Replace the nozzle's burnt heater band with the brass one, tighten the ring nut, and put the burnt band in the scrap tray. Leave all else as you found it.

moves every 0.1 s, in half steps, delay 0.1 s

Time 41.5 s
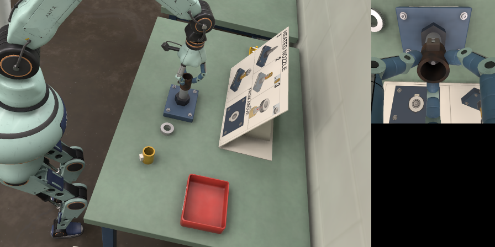C551 R532714476500600499564500577031t500476645i521512646m480511645e459608461

R500464500t500520491i475485485m525486486
R500484500
hold
hold
R504496484
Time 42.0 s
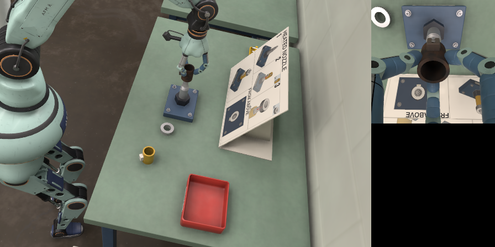C551 R532706476500600499564501577031t500476645i521512646m480512645e456605461

R509492464t500519491i476485486m524486486
R513494434
R516498410
R518500395
R520500386
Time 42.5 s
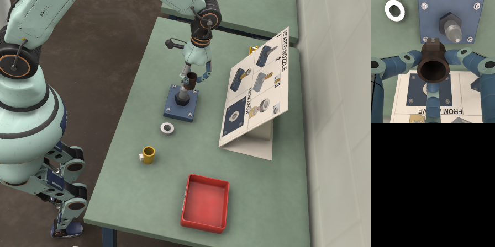C551 R535705463500600500564500577031t500476645i521512646m480512645e457605456

R521500384
R522498379
R521500382
R521500384
R521500384
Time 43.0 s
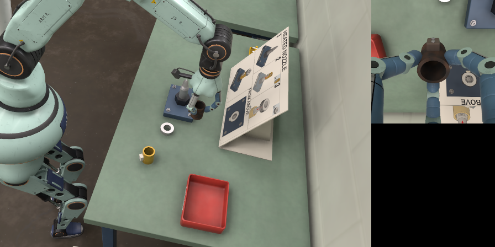C551 R540704431500600500564500577031t500476645i521512646m480512645e462609445

R521500384
R520502386
R520508386
R521518384
R521532390
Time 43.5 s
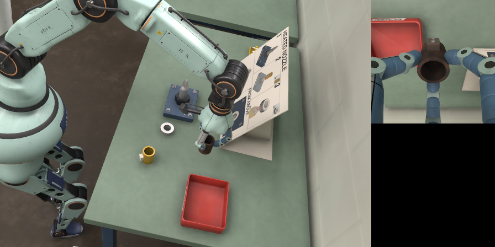C551 R546705399499600500564501577031t500476645i521512646m480512645e469618430

R518554401
R515576419
R510596445
R505608467
R503594489
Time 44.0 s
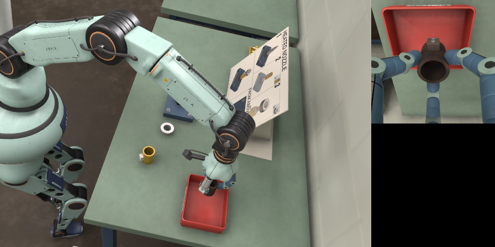C551 R550722375499600500564501577031t500476645i521512646m480512645e478635416

R500574500
R499550502
R499532502t500515494i481488491m518489491
R501514502t500505498i493496497m506496497
R501504502500498500500t500499500i501500500m499500500
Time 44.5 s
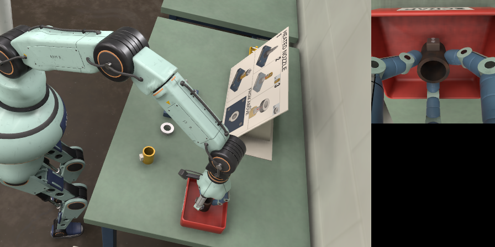C551 R550740373499600499564501577032t500476645i521512646m480512645e482643413

Rt500497500i503502500m497502500
Rt500495500i504502500m496503500
Rt500490500i509505500m490506500
Rt500491501m491505501
R500500500t500494501i505503501m494503501
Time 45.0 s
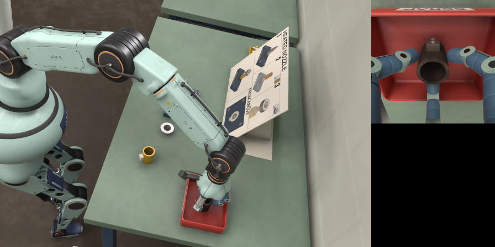C551 R550741373499600499563501577043t500470646i526515646m475514646e482643413

R500498500t500495501i505503501m495503501
R500484500
R500466500
R497442503500498500500
R490426509502494499500
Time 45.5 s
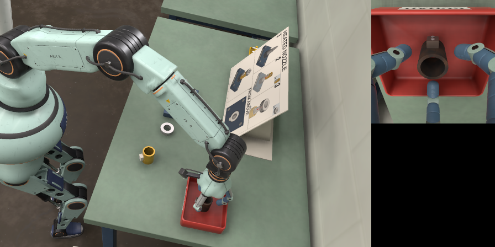C551 R550737373499600499563501577061t500461647i534519647m467519647e481641414

R466432528502488499500
R441450550500480500500
R425468565500476500500
R415484574501474502500
R410496577501472502500
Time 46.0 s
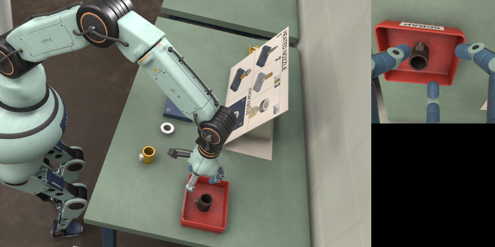C551 R539722383501600499552500585062t500461647i534519647m466519647e471622422

R411500575501472502500
R411498575501472502500
R411500575501472502500
R420510568501474502500
R431520559501474502500
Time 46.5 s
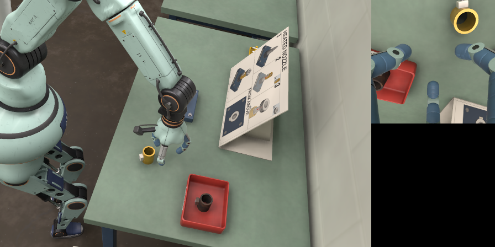C551 R515722404501600499528501596062t500461647i534519647m466519647e455605435

R456528537501480502500
R482528516501488502500
R495518504502494501500
R498506501
hold
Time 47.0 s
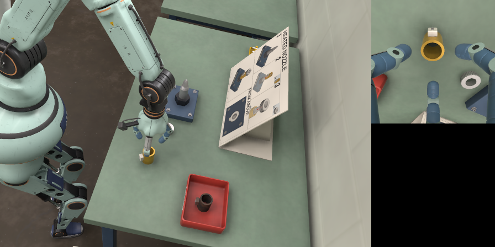C551 R505728413500600499513501599062t500461647i534519647m466519647e451602439

hold
R502508499
R502520499t500505500i495497500m504497500
R502532499500498500500t500507498i491495498m508495498
R502538499t500505500i496498500m504498500
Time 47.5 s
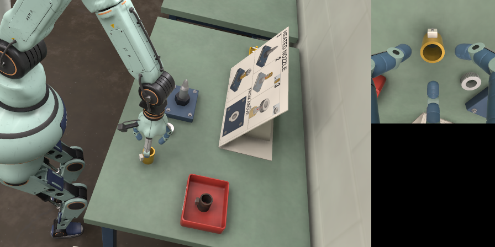C551 R505730413500600500513500599060t500462647i533519647m467519647e452603438

R502540499t500509498i489494497m511494497
R500538500t500503501i497498501m503499501
R500528500t500504501i496498501m503498501
R500518500498498501500t500503501i498499501m502499501
R498510501t500505500i496498500m504498500
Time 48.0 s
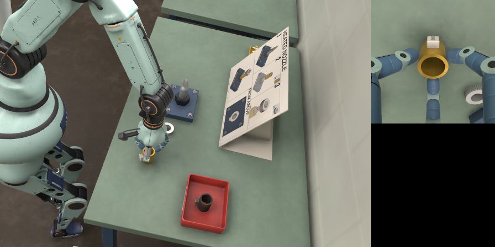C551 R505740412500600500512500599041t500471646i524514646m476514646e459608435

R500504500500500500500t500504498i495497498m505497498
Rt500512495i484491493m515491493
Rt500520491i475486486m524486486
R500496500t500523490i472484483m527484484
R500482500
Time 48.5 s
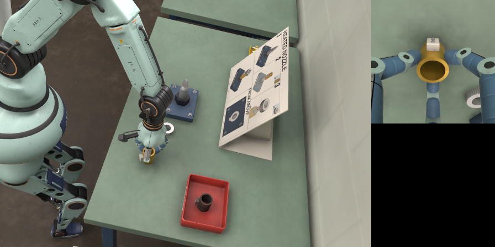C551 R505741412500600499511501599032t500475646i521512646m479512645e460609435

R500462500t500521490i474484484m526486485
R501432502500506500500t500519491i475484485m524487486
R504406507500512500500t500518492i477485486m523487488
R510396522500516500500m522487488
R517394539500520500500t500517492i478486487
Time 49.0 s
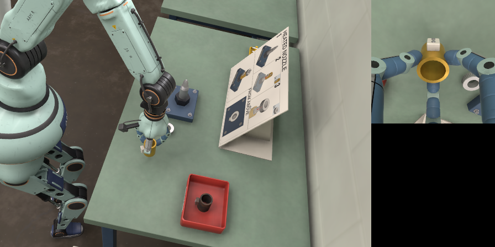C551 R505727413500600499516501599032t500476646i520512646m480512645e451602439

R528406561501524502500m521488488
R535426580501524502500m521488489
R544448596500524500500
R546468605502524499500
R545484610502524501500
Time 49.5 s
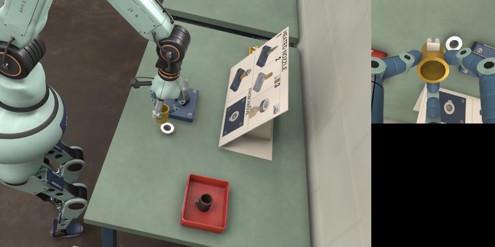C551 R513704431500600498536501593032t500476646i520512646m479512645e441597448

R548494611502524501500
R548500613500524500500
R547504609500524500500
R544506604502520499500
R539508593502514499500
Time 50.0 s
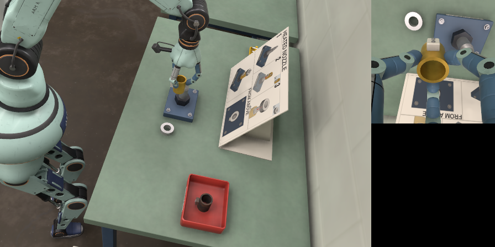C551 R526702461499600498557502582032t500476646i520512646m479512645e449601455

R526514563502508499500
R514518535502504499500
R506514515
hold
R500500500
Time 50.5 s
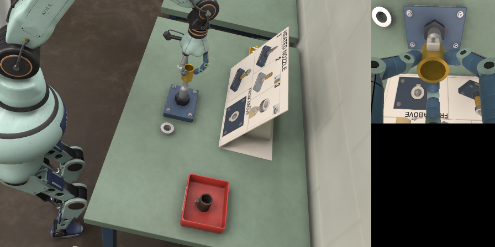C551 R532705476499600499563502578032t500476646i520512646m479512645e456606461

hold
R500502500
R500514500t500516493i479485488
R502526499
R502534499
R500538500
